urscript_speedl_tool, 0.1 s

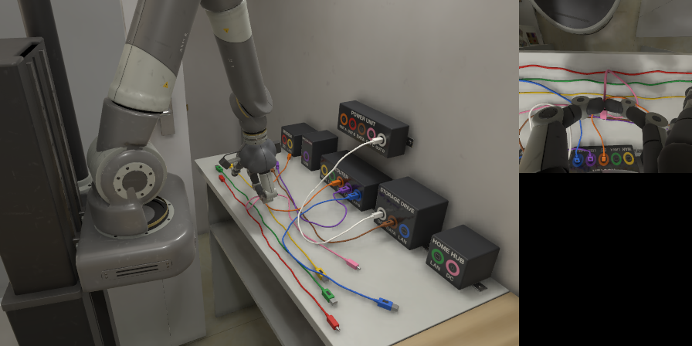R 6 586 969, 9 99 9, -40 -4 92, 0, tips 0 -14 158, 30 127 154, 0 8 160, -30 126 156. Camera 648, 0 47 88, 100 0 0

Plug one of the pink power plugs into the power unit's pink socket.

speedl(in_tool([-0.006, -0.197, -0.019, 0.04, 0.09, 0.34]), a=5)
rq_move(255)
set_thumb([0.000, 0.000, 0.000])
set_index([0.000, 0.000, 0.000])
set_middle([0.000, 0.000, 0.000])
set_ring([0.000, 0.000, 0.000])
